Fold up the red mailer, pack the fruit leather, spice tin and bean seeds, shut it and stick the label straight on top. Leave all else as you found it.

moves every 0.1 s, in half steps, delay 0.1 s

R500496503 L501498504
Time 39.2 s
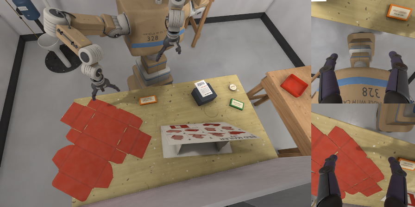C566 R434693346500600500590500543126t500426646i500574647e400609386 L524666401500600500410500457126t500575646i500426647e562587449

R500492503 L501494504
R501482504e506480500 L501484504e496490499
R503470503e508460503 L500470503e496474499
R503458503e508448503 L500458503e494464497
R500448503e507446504 L501448504e493460501
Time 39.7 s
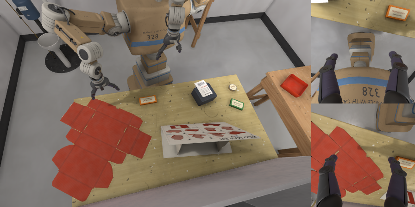C566 R434688346500600500590500543126t500426646i500574647e401604387 L524662401500600500410500457126t500575646i500426647e562585449

R500444503e506446506 L501446504e491458503
R500448503e507448504 L501450501e493460501
R500452503e506450503 L501454501e494460500
R501456504e506454500 L501458504e496462499
R503456503e504456499 L501458504e496462499
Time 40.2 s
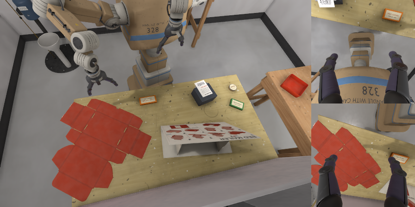C566 R434675347500600500590500543126t500426646i500574647e402590389 L524649401500600500410500457126t500575646i500426647e561573450

R503456503e504456499 L501456504e496462499
R500456503e504456499 L501458504e494462497
R500458503e504456499 L500460503e496462496
R500456503e504454499 L500458503e494462497
R501456504e506456500 L501456504e496460499
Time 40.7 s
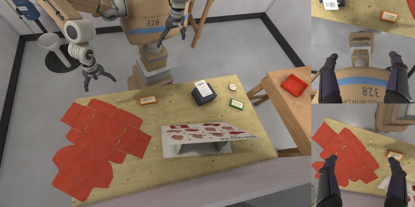C566 R434664346500600500590500543126t500426646i500574647e403578389 L524638401500600500410500457126t500575646i500426647e560562450

R501454504e504456499 L501456504e496460499
R501462504e503458497 L503462503e497462494
R501474501e503466494 L503474503e500470492
R501486501e504480496
L500496503
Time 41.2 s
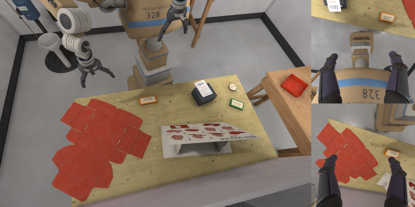C566 R434655346500600500590500543126t500426646i500574647e404566389 L524629401500600500410500457126t500575646i500426647e560551450

hold
hold
hold
hold
B503496495
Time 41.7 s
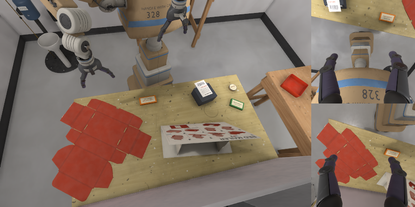C566 R434655346500600500590500543126t500426646i500574647e404565389 L524629401500600500410500457126t500575646i500426647e560551450

B509489485
B516480474
L497498497 B522471464
B526463454
B531456445
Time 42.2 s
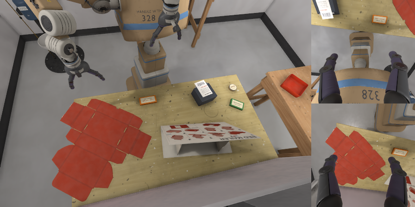C566 R418655342500600500594500535126t500426646i500574647e394566387 L513629388500600500406500465126t500575646i500426647e554551437

B535451439
B537448435
B538446433
B539444430
B538445432
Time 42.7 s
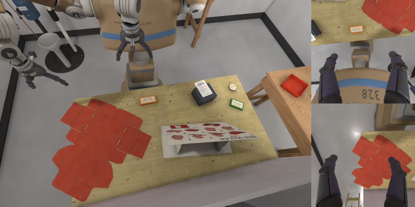C566 R373655337500600500599500512126t500426646i500574647e361566387 L475629360500600500401500488126t500575646i500426647e528551399

B537447435
B533454443
B529460449
B524467458
B519474467
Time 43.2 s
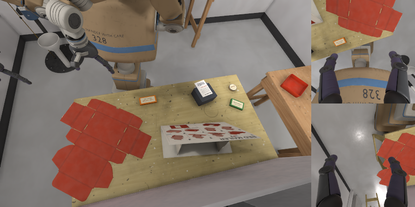C566 R331656343500600500600500490126t500426646i500574647e329565395 L436629343500600500400500509126t500575646i500426647e496551368

B513482477
B506492490
hold
hold
hold
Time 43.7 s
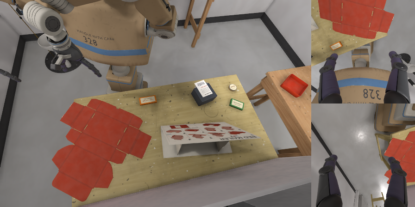C566 R321655346500600500599500485126t500426646i500574647e320565398 L426629340500600500401500515126t500575646i500426647e484550360

hold
hold
hold
hold
hold
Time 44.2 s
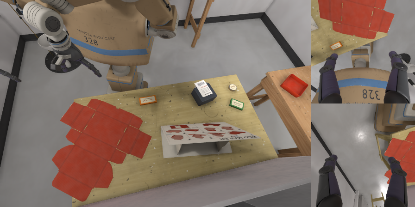C566 R321656346500600500599500485126t500426646i500574647e320565398 L426629340500600500401500515126t500575646i500426647e483551360

hold
hold
hold
hold
hold
hold
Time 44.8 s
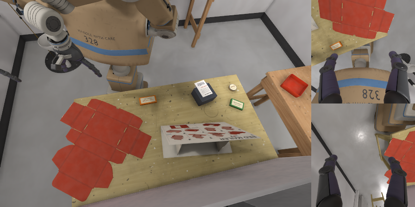C566 R321655346500600500599500485126t500426646i500574647e320565398 L426629340500600500401500515126t500575646i500426647e484551360

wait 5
Rt500497498i500504498
Rt500488493i500512494
Rt500479486i500522487
Rt500477483i500524484
Rt500484487i500518487
hold
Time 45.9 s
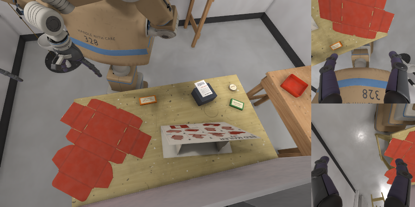C566 R321655346500600500599500485126t500406634i500592636e320565398 L426629340500600500401500515126t500575646i500426647e484551360

hold
hold
R507500504494502494500 L514508500501488499500t500497500i500504500
R511506509486506486500 L527522496504474499500t500488500i500512500
R517514514473510476500 L541536493506456497500t500488500i500512500
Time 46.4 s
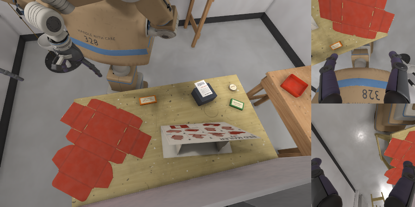C566 R321656346502600499599498484126t500398627i500602629e319566399 L427630340501600500401501512126t500574646i500427647e484551360

R522522517465514467500 L550546490507446496500t500490500i500511500
R528524512468514467500 L542544492507450496500t500493500i500511500
R533524502475512472500e471600559 L531538492504458496500t500494500i500511500
R534522497479512476500e494546548 L527532490503464497500t500495500i500511500
R534524497482512476500e505500548 L527532490503466497500t500494500i500511499
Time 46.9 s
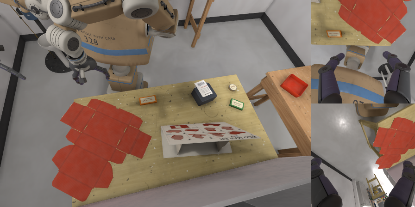C566 R327662348525593472592468478126t500398627i500602629e306591421 L436641337502600507405504470095t500558646i500446647e491556347

R548538495478518466500 L533542488503454497500t500493499i500511494
R565552486472524455500 L537554486504440496500t500492500i500512490
R578560477474526450500 L541560485504434496500t500492499i500513485
R584562468482526453500 L543562483504432496500t500492496i500511489
R591564458492522460500 L543562483504432496500t500492493i500510494
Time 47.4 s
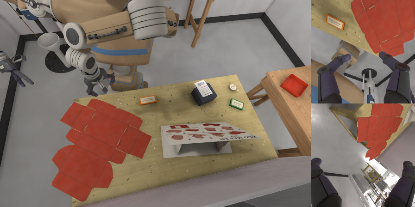C566 R343673343547571448571434474126t500398627i500602629e307595429 L445654333501599512429509430066t500547646i500465637e498565336

R595564451502516467500 L544562485504432496500t500492490i500510498
R595560446510506479500 L545562486504432496500t500488488i500506499
R594554441517500489500 L544562488503432497500t500490491i500506500e540548472
R594550436524494502500 L544562488503432497500t500492495i500505500
R592546434527488513500 L544560488503432497500t500495498
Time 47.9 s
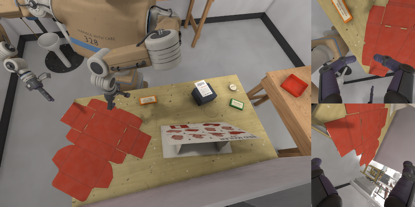C566 R367690328558560445549420465126t500398627i500602629e305621412 L456672329496599515484514402037t500531632i500477631e509579325

R595544431530484524500e562568343 L543560489501430496500t500495500
R598540431532482533500e588538321 L543560489501432496500t500495500
R600534433531482545500 L544560490501432496500t500496499i500502499
R599530439526482555500 L544560490501432499500t500494498i500507497
R598524448519484562500 L544558490500430497500t500500499i500501499
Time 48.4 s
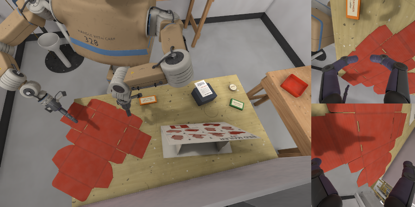C566 R392703310547583471570445454126t500398627i500602629e324636371 L466688325491599513545516412025t500523630i500481631e521593321

R592520457511488565500e706450376 L542558492500432497500t500497499i500505498e537544500
R581520468504490564500e717452415 L541556493500434497500t500499501i500496501
R567522476498492558500 L540556495500436497500
R547536488497494540500 L530556496499448499500i500496502
R524550496497498520500 L518552499499466499500
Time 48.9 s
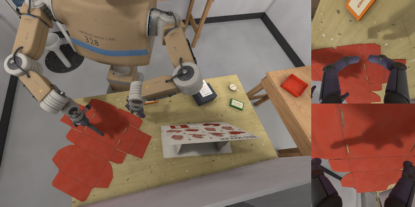C566 R412710298498599483591495460126t500398627i500602629e375626342 L478705322487599507588515456020t500520629i500483629e532606321

R506554503499500507500 L506546500
R499550504 L499544501500496500500
R499538504 L499532501
R501526504 L500518503
R501516504
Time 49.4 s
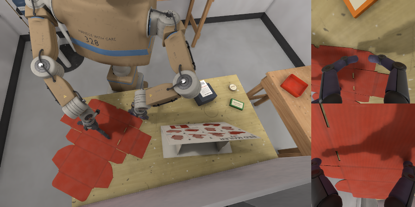C566 R415722297489598483592504461126t500398627i500602629e390632345 L480718321487599505594514470022t500520630i500481631e533616321

R499514507
R496514507 L499498501
R497512508
R497510508
hold
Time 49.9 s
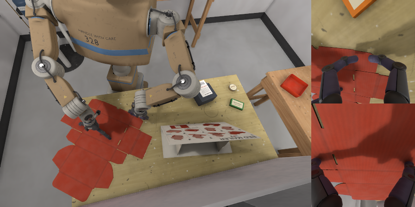C566 R416725297492598481592500461126t500398626i500604627e389633345 L480719321486599504594514470022t500520630i500481631e533616321

hold
Ri500498502
Rt500501501
Ri500497502 L499496501
Rt500502501 L499494501
Ri500496503
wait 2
R496510510
R496510510503500506500
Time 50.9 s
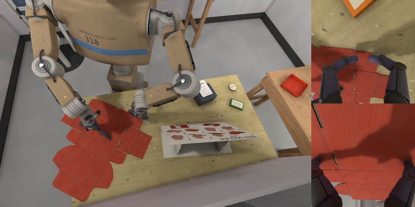C566 R416725296492598481592500461126t500398626i500603628e389633345 L480718321486599504594514470022t500520630i500481631e533616321

R496512510501500504500
R494512511501498501500i500496503
R493512516500496500500
R490514521501492499500
R483514531501488499500
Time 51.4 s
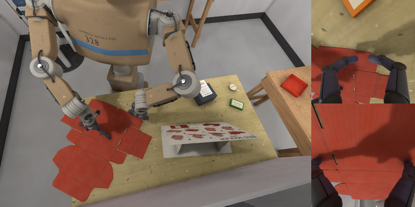C566 R416725297492598480592499462126t500398626i500603628e386633345 L480718321486599505594514470022t500520630i500481631e533616321

R480514537501486499500
R481514532500488497500
R487514524500492497500
R491514517501494499500i500495504
hold
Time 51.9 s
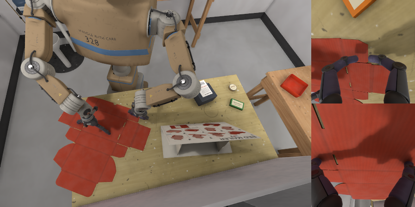C566 R413725302494598479595500470126t500399626i500603628e378634344 L480718321486599504594514470022t500520630i500481631e533616321

hold
Ri500494504
hold
R494518508 L500504503
R493522510i500494504 L500512503499498499500
R493524510 L499522504
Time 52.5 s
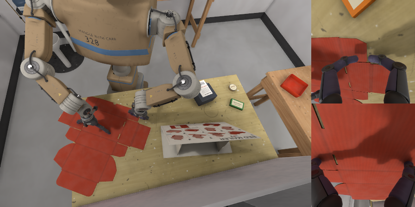C566 R413725302494598479596500471126t500398626i500603628e377634344 L480719321486599504594514470022t500520630i500481631e533617321

L497528503
R493524510 L491518503
Ri500493505 L484504504
L482500507
L483498506
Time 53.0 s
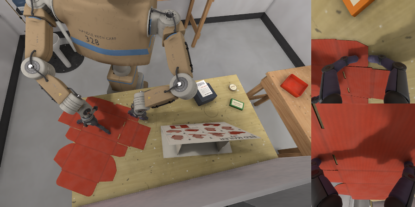C566 R413725302494598479596500471126t500398626i500603628e377634344 L479724322487599504595513471021t500519629i500481631e530620321

L486494506t500500502
L489492506e494490497
L490486504t500496501
L489478506t500495499
Rt500502501 L486470506t500493498
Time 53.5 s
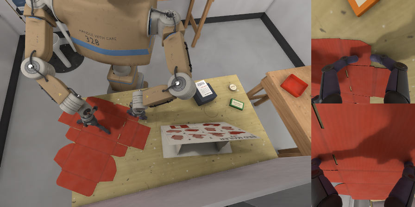C566 R413725302494598479596500471126t500398626i500603628e377634344 L478722323487599504595513471026t500524633i500481631e529619321

Ri500492505 L483466506t500492497
L477464505t500491496
Rt500502502 L472462508t500490495
L465460510t500489495
Rt500503502i500493505 L455460514t500489495
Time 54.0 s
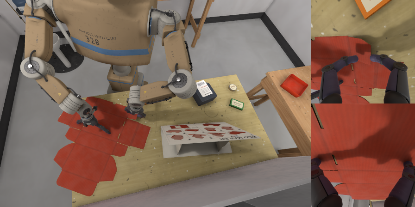C566 R413725302495598479596499471126t500398626i500602629e377634344 L475713324488599504595513471025t500523632i500481631e527614320

L440464517t500490496
L431472521t500492498
L429492522t500497501
L433512521t500501502
L438532519t500504504e436526504
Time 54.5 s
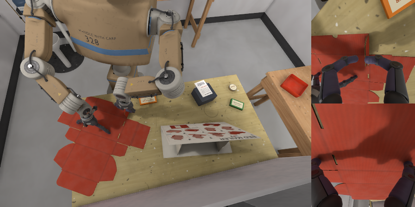C566 R413725302494598479596499472126t500398626i500603628e377634344 L459707328487599504595513471013t500511625i500481631e516611319

L448546518t500507506
Rt500504502 L457548514t500506504
L469546511t500505503
L484528507t500504502
Lt500504501
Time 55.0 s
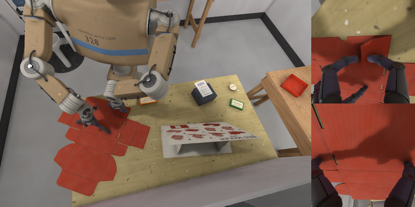C566 R413725302494598479596500471126t500399626i500603628e377634344 L448719332487599504595513470020t500518631i500481631e502619321

Rt500503502i500492506
hold
hold
Ri500491506 L516474496t500494500i500505500
L533452490t500493499
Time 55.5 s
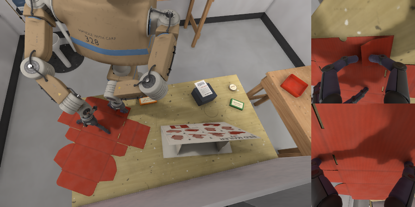C566 R413725302494598479596500471126t500398626i500603628e377634344 L448719332487599504595514470023t500521631i500481631e502621321

L551452489499500499500i500505500
L562468492500500494500t500496500i500505500
L559486503497500486500t500498500i500505500e517476497
L552498513494500480500t500497500i500505500
L534502514494500483500t500496500i500505500
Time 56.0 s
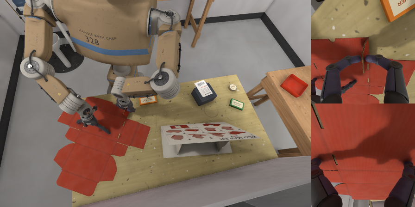C566 R413725302495598479596499472126t500398626i500602628e377634344 L463711330493600502595507470007t500513630i500489631e512613319

Rt500504503 L518502510497500489500t500496500i500505500
L508502506t500496500i500505500
Lt500500499i500501499
L500500503t500497497i500507495
Ri500492506 L499500501t500492494i500513491
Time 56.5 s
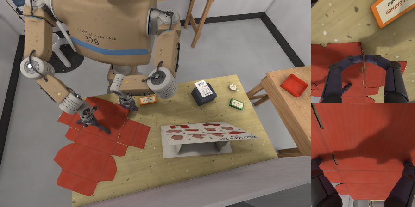C566 R413725302495598479596499472126t500398626i500602628e377634344 L467711332500600500596500470000t500510630i500493631e509612319

L497494494t500489492i500516488
L494486483t500490493i500516489
L492480472t500490494i500517489
Ri500491506 L490478462
L486478449
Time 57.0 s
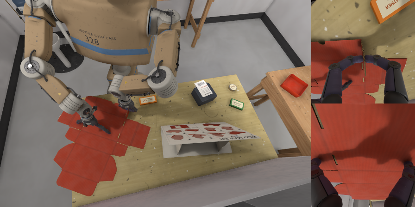C566 R413725302494598479596499471126t500398626i500603628e377634344 L466709328500600500595501470000t500509629i500494630e510611319

L482482442t500490493
L479492436
Rt500505503 L481504435
L482516439
L483526443
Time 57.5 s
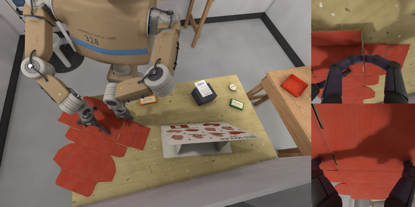C566 R413725302494598479595499470126t500398626i500602628e378634344 L461707313500600501596501470000t500509629i500494630e507609319

L486528455
L492526466
L496516482
hold
hold
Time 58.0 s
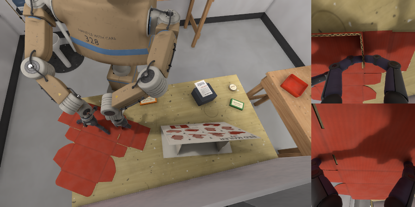C566 R413725302494598479595499470126t500398626i500602628e378634344 L458713305500600501596500471000t500509629i500494629e501613321

hold
Lt500495497i500509496
Rt500505504 L500498497t500500499i500501500
Lt500502500i500498500
L499496499t500504500i500496500
Ri500491506 L499496499t500510501i500488500
L497494500t500512501i500487501
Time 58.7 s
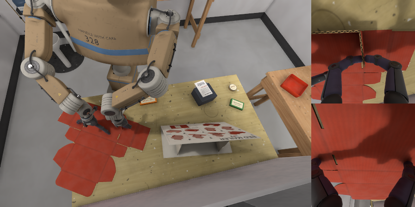C566 R413725302494598479595499470126t500398626i500602628e378634344 L459713304500600500596500470002t500511629i500492630e501613321

L497494500t500506500i500491500
L497494494499502501500i500496501
L496492479493502504500i500499500e501490499
L496490459489500508500t500499500
L500496441484500513500
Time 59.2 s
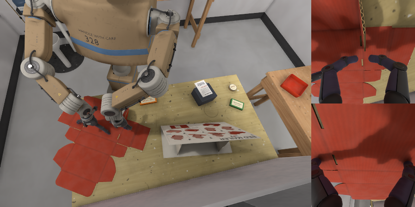C566 R413725302494598479595499470126t500398626i500602628e377634344 L458711302498600498595501469023t500520630i500481631e501612320

L506504424480502514500
Rt500506504 L515516415479502515500
L522524411479502518500
Ri500492506 L525532414479502518500
L523534424480502517500
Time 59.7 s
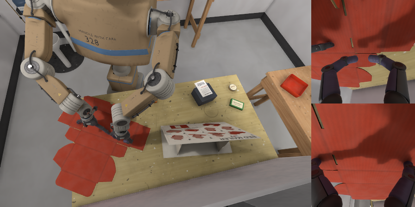C566 R413725302494598479595499470126t500398626i500602628e377634344 L460714281485597482594509467022t500520630i500481630e508615320

L516534451486502511500
Ri500491507 L506534475491500506500
L494524494
Rt500506504 L487512504
L484504507
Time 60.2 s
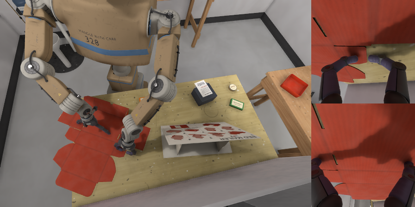C566 R413725302494598479595500470126t500399626i500603628e377634344 L463723268477593472593513466022t500520630i500481630e510625321

L483502508
Ri500490508 L486498508
Rt500505504i500489508 L487496507t500499501
L487488507
L486480508t500496500e497482497
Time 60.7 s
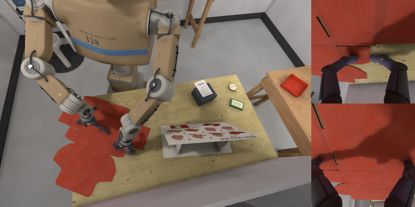C566 R413725302494598480595500470126t500399626i500604627e378634344 L461723269477593472593512466025t500522630i500481630e509625321

Ri500489508 L484474507
L482468507t500493498
L477464508t500492497
Ri500489508 L472462511t500490496
Rt500506505 L465462512500502503500t500489495
